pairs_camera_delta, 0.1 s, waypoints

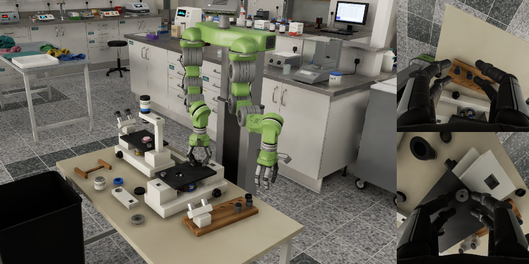R 3 140 1770, -2 92 39, 100 5 -7, 30, tips 18 -23 147, 18 23 147, -18 22 147, -18 -22 147. L 274 203 1551, -2 92 39, -53 32 -78, 45, tips 19 31 146, 18 -30 147, -18 -31 146, -18 30 147. Base. Camera 976, 2 -92 -39

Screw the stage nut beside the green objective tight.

R: position x=+14 y=-2 z=+6 rotation rx=+1.1 ry=-49.2 rz=-21.0 thumb thumb_x=+0 thumb_y=+0 thumb_z=+0 index index_x=+0 index_y=+0 index_z=+0 middle middle_x=+0 middle_y=+0 middle_z=+0 ring ring_x=+0 ring_y=+1 ring_z=-1 | L: position x=+0 y=+1 z=+0 rotation rx=+0.2 ry=+0.5 rz=+0.2 grip=-1 thumb thumb_x=+0 thumb_y=-1 thumb_z=+0 index index_x=+0 index_y=+1 index_z=+0 middle middle_x=+0 middle_y=+0 middle_z=+0 ring ring_x=+0 ring_y=+0 ring_z=+0 | base forward=+0 left=+0 turn_left=+0.0
